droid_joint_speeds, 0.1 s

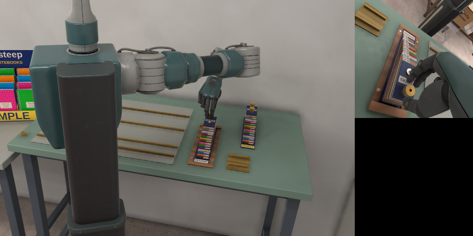R joints 80 76 -98 72 -67 104 31, 374 -486 85, 1 2 -100, -80 60 0, 25, tips 15 27 124, 24 67 125, 6 67 126, -10 40 66, -21 39 60. Torso joints 742. Base. Camera -854 7 768, 84 -24 -48, -25 -97 4

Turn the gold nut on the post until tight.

[0.05, -0.03, -0.02, 0.64, -1.06, 0.19, -1.34, 0.74, 0.000, 0.000, 0.000, 0.000, 0.000, 0.000, 0.000, 0.000, 0.000, 0.000, 0.000, 0.000, 0.000, 0.000, 0.000, 0.002, 0.000, 0.000, 0.00]
